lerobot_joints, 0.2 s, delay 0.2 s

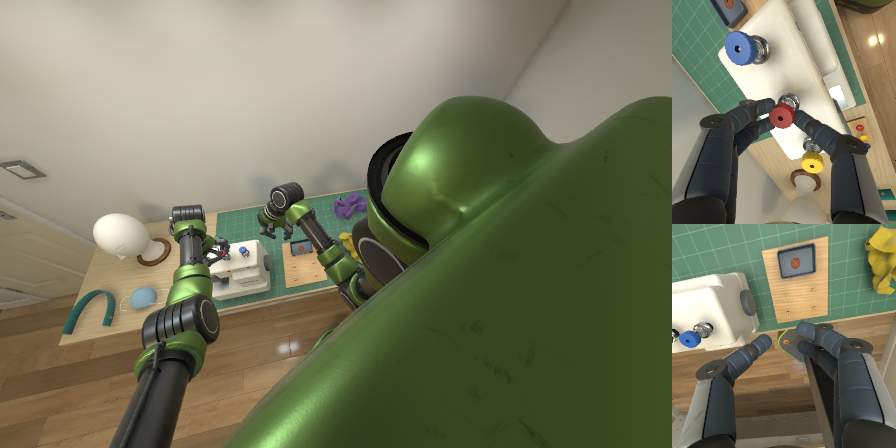R joints 11 1 114 32 -90 130, 496 -241 1092, 0 0 -100, -70 -72 0, 27, tips 0 -22 145, 12 22 147, -12 22 146. L joints -27 46 38 -19 -101 -50, 641 -60 1042, 5 -25 -97, -23 94 -25, 17, tips 0 17 144, 12 -18 146, -12 -16 146. Torso joints 841. Base. Camera 78 -55 1832, 33 -41 -85, -78 -62 0
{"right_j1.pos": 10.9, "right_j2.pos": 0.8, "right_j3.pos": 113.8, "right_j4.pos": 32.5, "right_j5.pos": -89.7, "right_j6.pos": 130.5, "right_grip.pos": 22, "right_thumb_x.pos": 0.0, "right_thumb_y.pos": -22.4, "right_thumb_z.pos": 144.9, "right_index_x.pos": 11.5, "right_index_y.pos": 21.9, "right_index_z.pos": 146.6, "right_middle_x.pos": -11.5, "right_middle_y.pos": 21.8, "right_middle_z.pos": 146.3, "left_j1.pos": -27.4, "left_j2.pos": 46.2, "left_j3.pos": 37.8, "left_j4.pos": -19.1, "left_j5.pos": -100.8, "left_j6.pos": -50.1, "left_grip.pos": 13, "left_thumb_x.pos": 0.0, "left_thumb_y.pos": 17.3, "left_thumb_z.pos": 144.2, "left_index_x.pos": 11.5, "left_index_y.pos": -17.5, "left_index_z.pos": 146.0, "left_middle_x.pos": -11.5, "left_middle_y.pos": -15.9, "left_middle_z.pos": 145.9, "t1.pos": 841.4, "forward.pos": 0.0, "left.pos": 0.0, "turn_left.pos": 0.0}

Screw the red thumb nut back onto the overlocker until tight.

{"right_j1.pos": 11.0, "right_j2.pos": 0.7, "right_j3.pos": 114.0, "right_j4.pos": 32.5, "right_j5.pos": -89.7, "right_j6.pos": 130.4, "right_grip.pos": 22, "right_thumb_x.pos": 0.0, "right_thumb_y.pos": -22.5, "right_thumb_z.pos": 144.8, "right_index_x.pos": 11.5, "right_index_y.pos": 22.0, "right_index_z.pos": 146.5, "right_middle_x.pos": -11.5, "right_middle_y.pos": 21.9, "right_middle_z.pos": 146.2, "left_j1.pos": -27.7, "left_j2.pos": 42.7, "left_j3.pos": 44.4, "left_j4.pos": -25.0, "left_j5.pos": -80.2, "left_j6.pos": -102.7, "left_grip.pos": 2, "left_thumb_x.pos": 0.0, "left_thumb_y.pos": -4.5, "left_thumb_z.pos": 134.8, "left_index_x.pos": 11.5, "left_index_y.pos": -1.3, "left_index_z.pos": 139.9, "left_middle_x.pos": -11.5, "left_middle_y.pos": -1.0, "left_middle_z.pos": 140.0, "t1.pos": 841.4, "forward.pos": 0.0, "left.pos": 0.0, "turn_left.pos": 0.0}
